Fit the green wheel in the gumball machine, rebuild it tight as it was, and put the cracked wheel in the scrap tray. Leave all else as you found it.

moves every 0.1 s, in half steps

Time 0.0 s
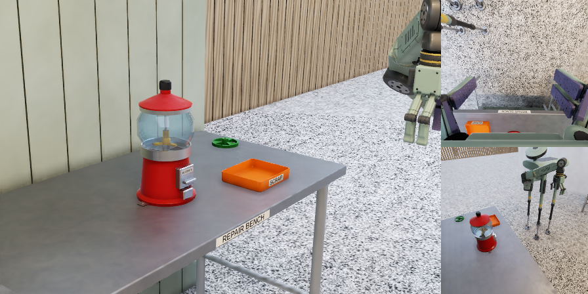C517 R612580538500600500440500420120e623560617

hold
R500496500
R500484500e500486500
R500470500e500470500
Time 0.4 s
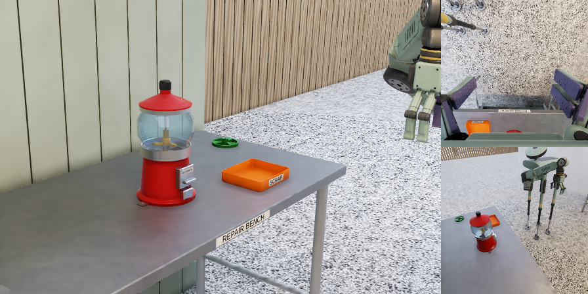C517 R612577538500600500440500420120e624559617

R500458500e500460500
R500450500e503454497
R500450500e503454497
R500456500e502456499
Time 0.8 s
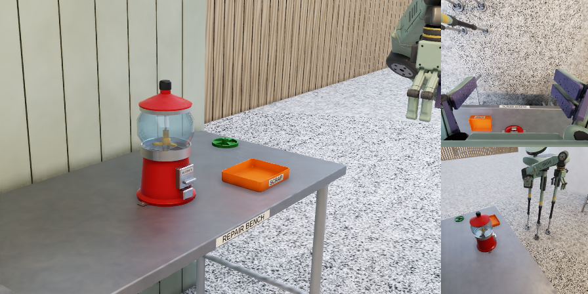C517 R612567538500600500440500420120e624550616

R500462500e500460500
R500462500e500462500
R500462500e500462500
R500464500e498462501
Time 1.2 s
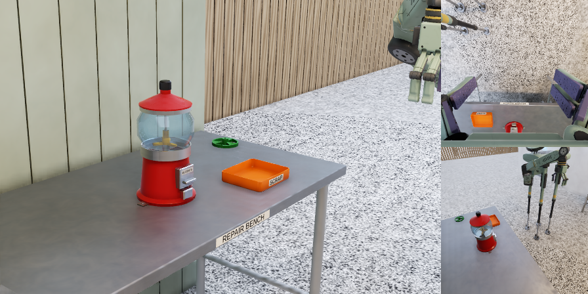C517 R612558538500600500440500420120e624541616

R500462500e498462501
R500460500e500460500
R500464500e500462500
R500472500e497466503
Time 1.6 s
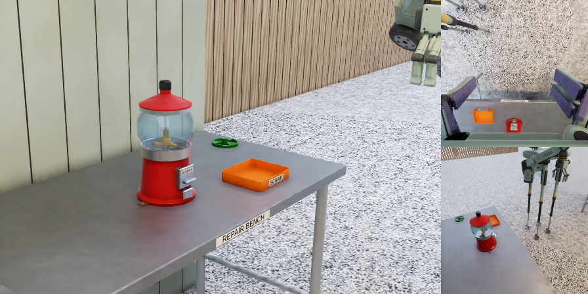C517 R612550538500600500440500420120e624532616

Re495478504
hold
R500500500
hold
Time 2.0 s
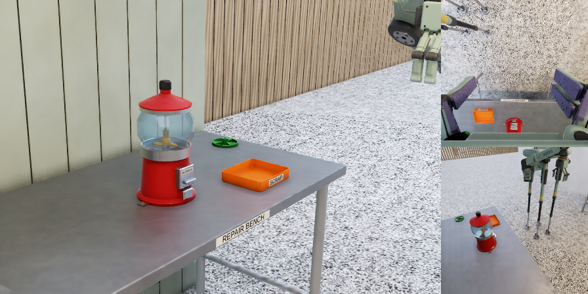C517 R612549538500600500440500420120e624530617

hold
hold
B502502500
B505506500
B510512500
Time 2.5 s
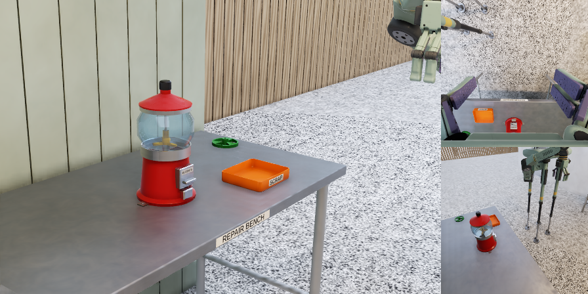C517 R611549538500600500440500420120e622530617

B515517499
B519522499
B523526499
B526530499
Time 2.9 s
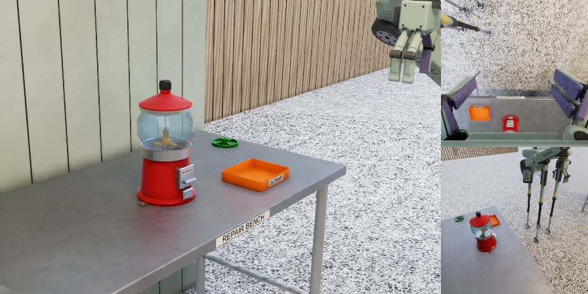C517 R599549535500600500440500420120e611530615

B529534499
B531536499
B534538499
B536541498
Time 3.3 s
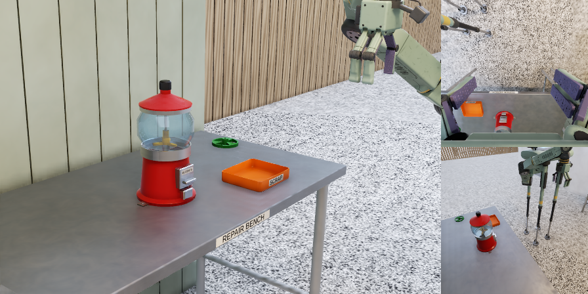C517 R578549531500600500439500420120e590530611

B537542498
B537543499
B536542499
B536542499
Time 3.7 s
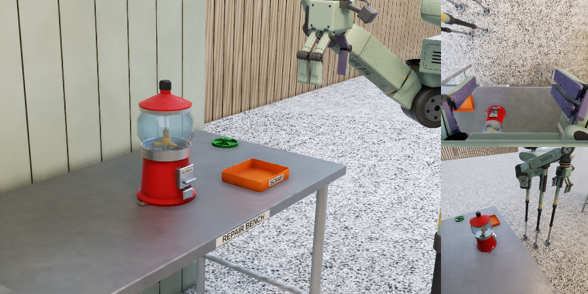C517 R554549527500600500439500421120e566530606

B535540498
B533537498
B530535499
B527532499
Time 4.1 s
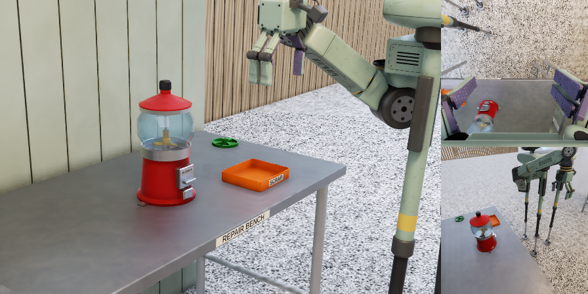C517 R532549523500600500439500421120e545530602

B524527499
B521523499
B516518500
B511513500
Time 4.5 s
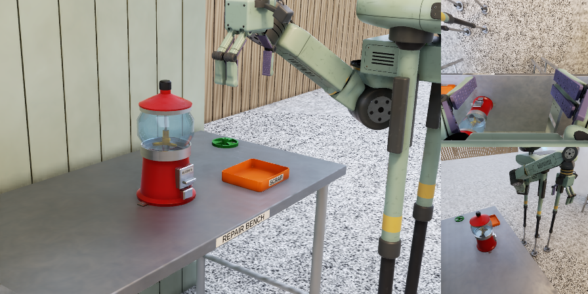C517 R518549521500600500438500421120e531530600

B507509500
hold
hold
hold
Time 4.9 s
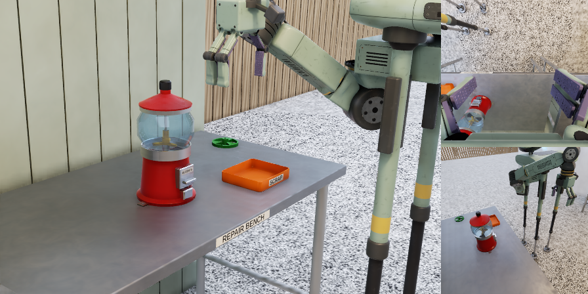C517 R515549520500600500438500421120e528530599

hold
hold
R495502515500516500500
R489504534500538500500
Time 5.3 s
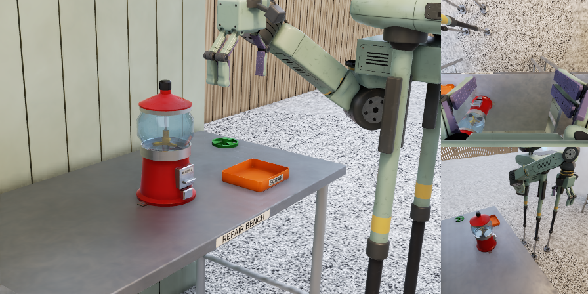C517 R515549521500600500435500424120e528530601

R479506556500560500500e489500555
R471508569500576500487e490504567
R466510580500590500500e494502579
R467508586500594500474e501498580
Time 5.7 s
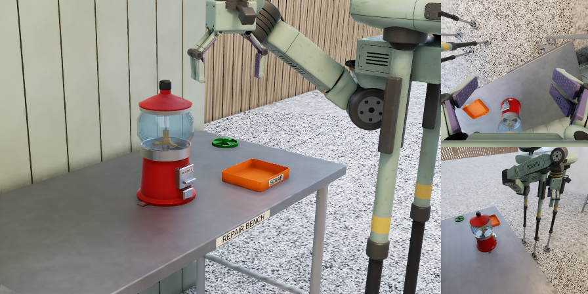C517 R509551536500600500405500469114e527530615

R467508588502598499500e505498581
R467510588502598499473e509498575
R467510588501598497500e513500574
R467510586501596497477e516500571
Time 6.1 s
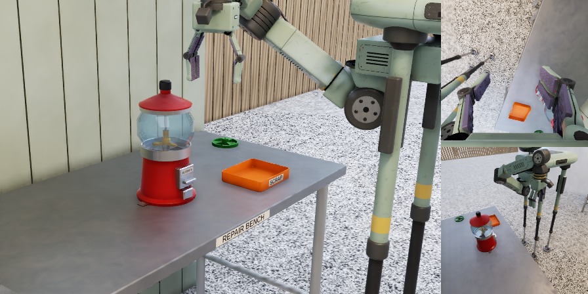C517 R502553555500600500409500541079e529529633

R466510584502596499500e519498565
R467510586502596499478e523500564
R467510586502596499500e526500561
R467510586502596499489e526500557
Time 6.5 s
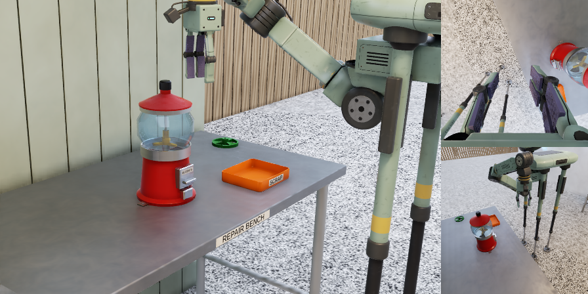C517 R495555574501600500460500592051e534529647

R467508586502596499500e527500552
R466508584500596500500e527500548
R465508587500598500500e529500545
R465506587499596498500e519512542
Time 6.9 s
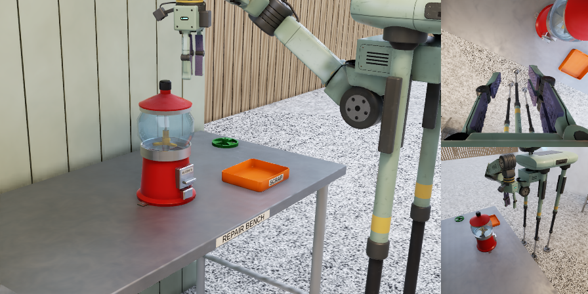C517 R489557590502600499523500597048e540530658

R465502587499596498500e515516537
R465500587500596500500e518508532
R465496587502596499500e514508527
R463490587502596499500e517500519
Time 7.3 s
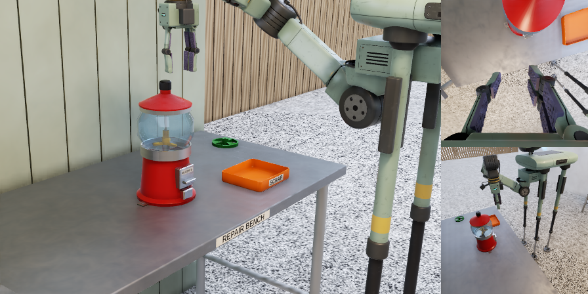C517 R480557612501600497587500549048e543532666

R463490587500596500500e521488512
R465488587500594500500e522486507
R467490581502592499500e512492504
R470496578504588501500e506498504
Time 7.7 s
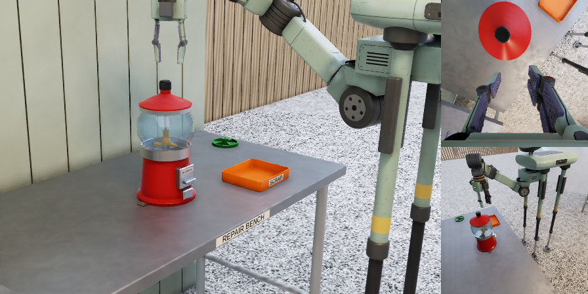C517 R472555631500600497598499479048e547530668

R477502567504578501500e505500507
R487506553504562499500e504502505
R494508536504544499500
R498508524502530499500
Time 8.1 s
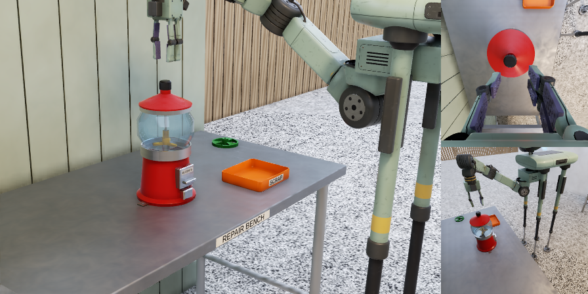C517 R469556643500600499577500436048e548531669

R500504511502514499500
hold
hold
R500500500
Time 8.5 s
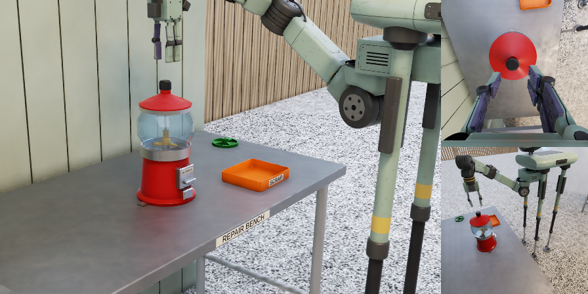C517 R469556645500600500572500431048e548530669

R500502500
R501516502
R499532504
R496550508
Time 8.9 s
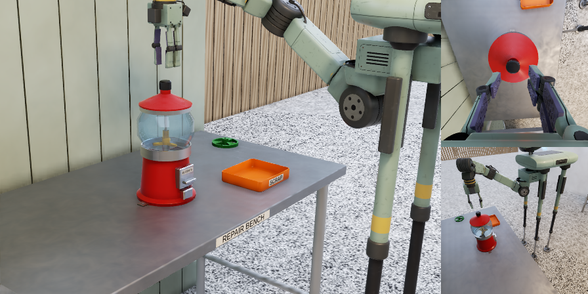C517 R469560645500600500573500431048e549532670

R496560508
R498560507498500501500
R499550503
R500538500
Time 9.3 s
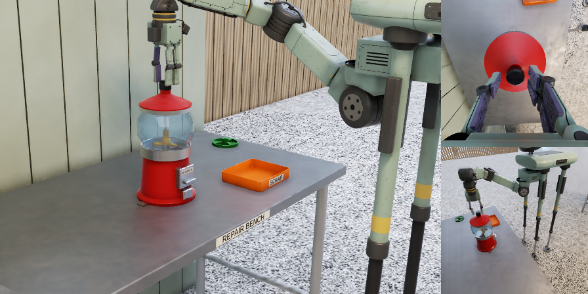C517 R468573646500600500573500431048e550536676

R499524498
R500512500
hold
hold
R500498500500500500460
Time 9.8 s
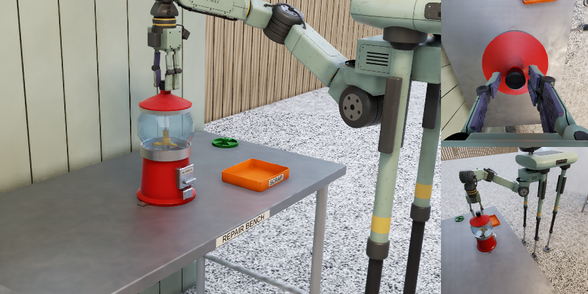C517 R468576646500600500573500431048e550538677

R500500500500500500460
R500500500500500500460
R500500500500500500460
R500500500500500500464
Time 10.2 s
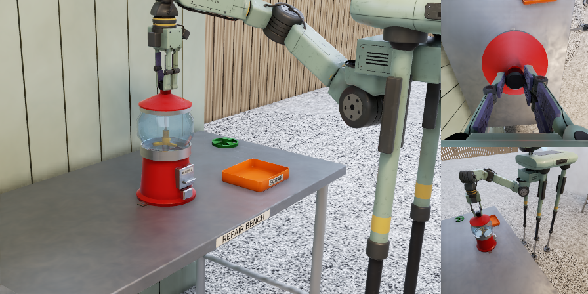C517 R468576646500600500573500431031e550538677

hold
hold
hold
hold
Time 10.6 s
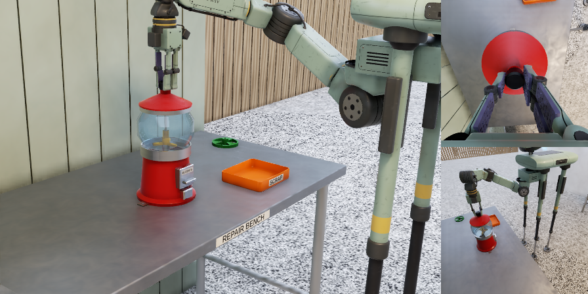C517 R468576646500600500572500431030e550538677

hold
R500500500500486500500
R500500500500470500500
R500500500500448500500
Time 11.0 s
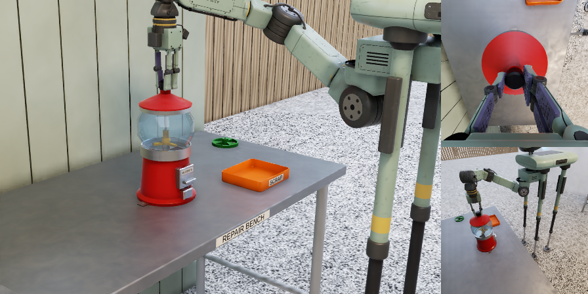C517 R468576646500600500579500438030e550538677

R500500500500426500500
R500500500500406500500
R500500500501392502500e488528508
R499500503501386502500
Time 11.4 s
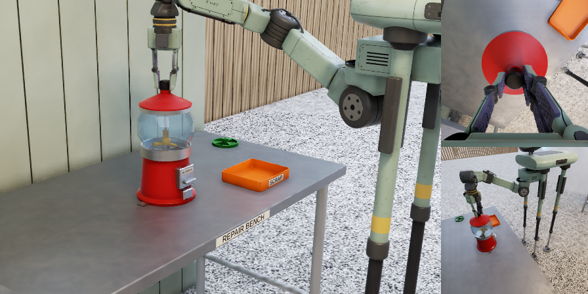C517 R468576646500600500600500491030e548543678

R499500503500386500500
R499500503501384502500
R499500503501382502500
R497500503500382500500
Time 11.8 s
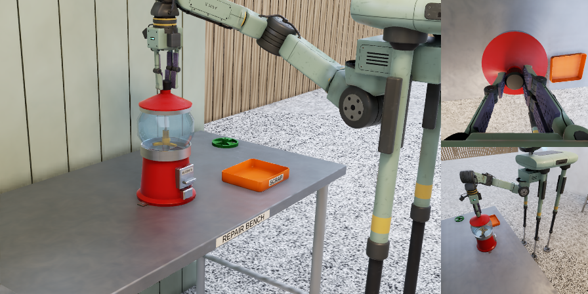C517 R469576646500600500563500578030e546547679

R497500503500384500500e497500499
R497500503501384502500
R495500504499382503500
R494500502498384501500e502496499
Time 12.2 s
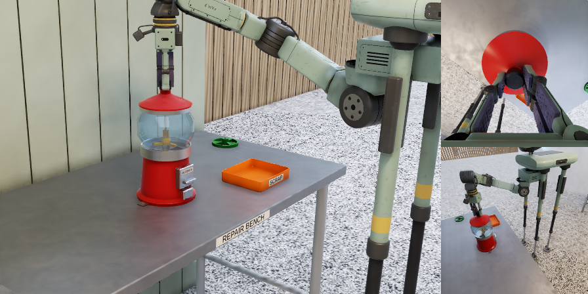C517 R469576646501600500481500598030e545549679

R494500502501384502500
R494500502501384502500
R494500502501382502500e501494497
R494500500499384503500
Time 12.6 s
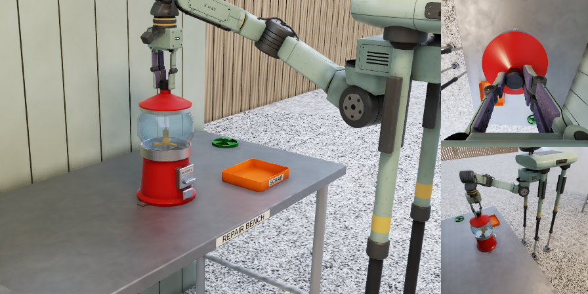C517 R469576646501600500412501548030e545548679

R494500500498384501500
R494500500498382501500e504492499
R496500499499386503500
R496500499501386502500
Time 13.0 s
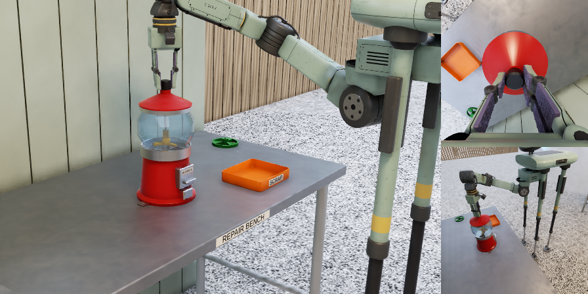C517 R469575646501600500407501463030e545548679

R495500498501384502500e501496497
R495500498499380503500
R497500497498382501500e498504501
R497500499498382501500
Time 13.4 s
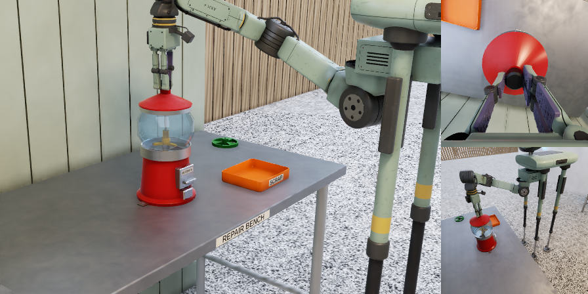C517 R468575646501600501469501405030e545549679

R497500499498392501512
R497500499498434501500
R499500498498474501500
hold
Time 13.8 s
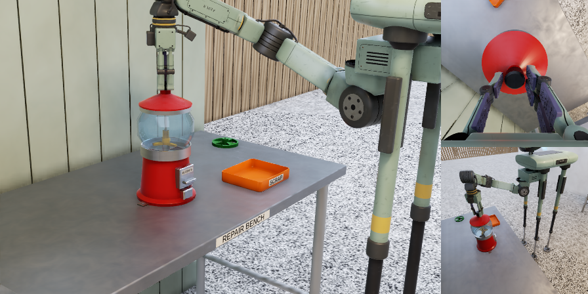C517 R468575646500600500521500402042e544551679

R500500500500508500500
R500500500500550500500
R500500500500594500500
R501500502500612500500
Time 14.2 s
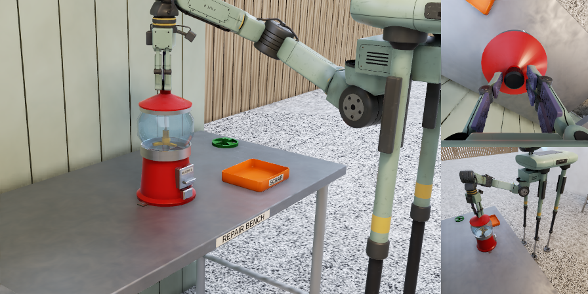C517 R468575646500600500484500401042e545549679

R500500500500616500500
R500500500500618500500
R500498500500618500500
R501500502500616500500
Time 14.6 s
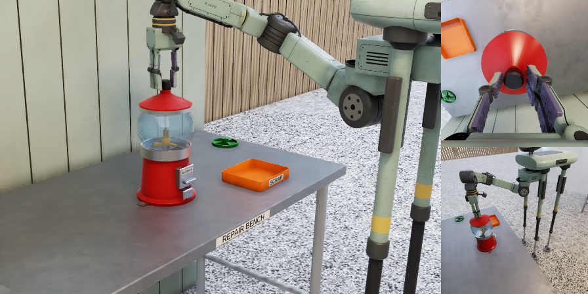C517 R468575646500600501414501449042e547545678

R500500500498618501500
R500500500498618501500
R500500500500618500500
R500500500500618500500
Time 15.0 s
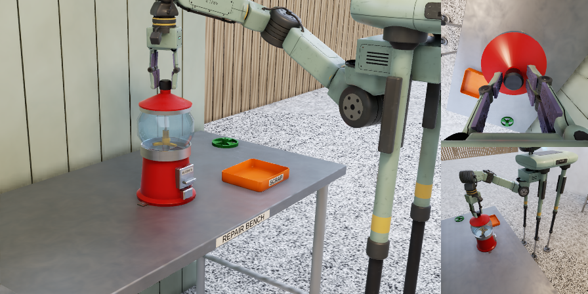C517 R468575646500600500403500523042e549540677

R500498500500618500500e503492497
R500500500500618500500
R500500500500618500500e500502500
R500498500500618500500
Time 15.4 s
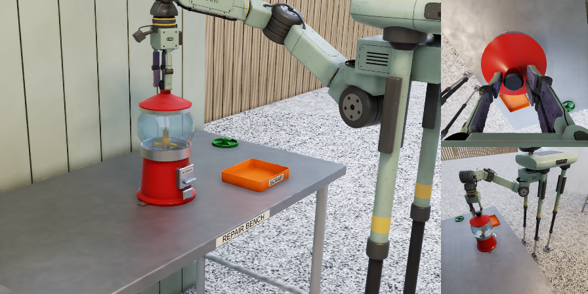C517 R468575646500600500466500594042e550538677

R500500500500620500500e497508503
R500500500500618500500
R499502498500616500500e501502502
R500500500500616500500e501502502
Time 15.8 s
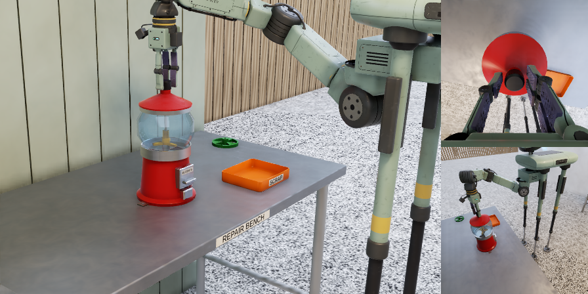C517 R468575646500600500551500586042e550538677

R500500500500620500500e500500500
R501500502500616500500e500500500
R500500500500616500500e500500500
R500500500500618500500e498504501
